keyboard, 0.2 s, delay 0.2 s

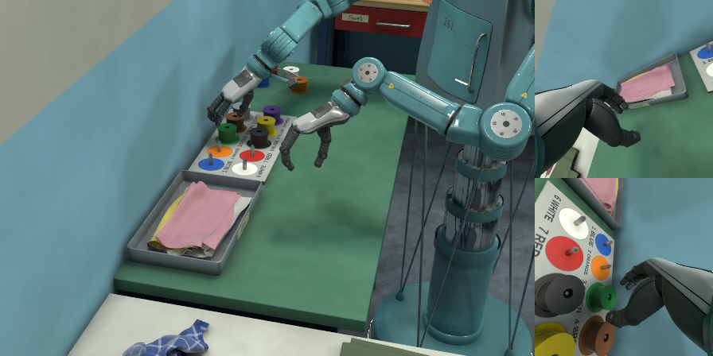R -80 842 1791, -26 91 31, -77 0 -64, 59, tips 15 10 124, 22 83 125, 4 84 125. L 92 770 1425, -12 99 -5, 93 13 33, 50, tips 15 -15 124, 21 -79 125, 4 -79 125. Base. Camera 917, 1 49 87, 100 -2 0

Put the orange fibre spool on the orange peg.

R> d16 w28 z2 thumb 0 -1 0 middle 0 2 0
